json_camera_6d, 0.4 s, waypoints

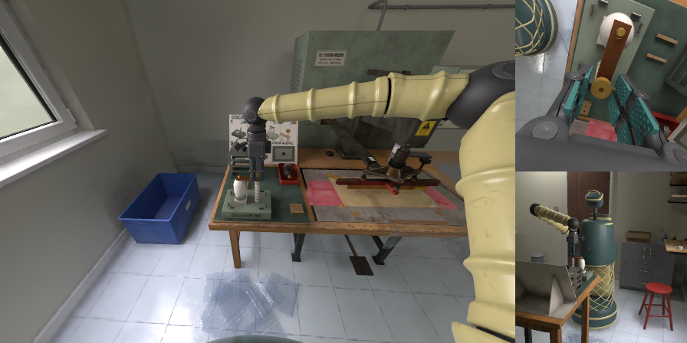R -2 7 659, 1 83 56, 2 -56 83, 35. Head 3 34. Camera 571, 0 -82 -57
{"arm": {"position": [-0.002, 0.007, 0.659], "rotation": [-1.000, -0.003, 0.020, 0.018, -0.561, 0.827], "gripper": 0.035}, "head": [0.052, 0.601]}

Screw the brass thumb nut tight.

{"arm": {"position": [-0.001, 0.008, 0.659], "rotation": [-0.651, 0.431, -0.624, -0.759, -0.359, 0.543], "gripper": 0.035}, "head": [0.052, 0.601]}
